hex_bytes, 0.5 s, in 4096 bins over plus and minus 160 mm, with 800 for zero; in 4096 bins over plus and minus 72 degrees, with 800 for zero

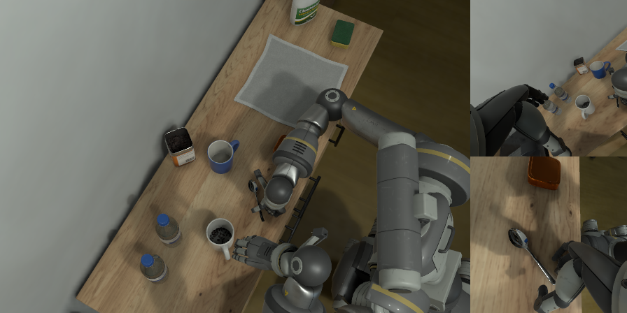R 79 1448 425, -58 78 -23, 69 63 35, 32, tips 13 11 90, 12 74 92, 6 37 63, -9 34 55, -18 33 50. L 60 1081 217, 0 100 0, 88 0 -47, 81, tips 13 10 103, 18 -89 104, 3 -90 105, -11 -90 102, -24 -88 86. Camera 1470, 0 92 38, 100 0 0

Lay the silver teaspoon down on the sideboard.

7D85F6500800800800A2E800800800827710801800800800800800800800800800800800800800800800000800800800800800800800800800800800800800800800
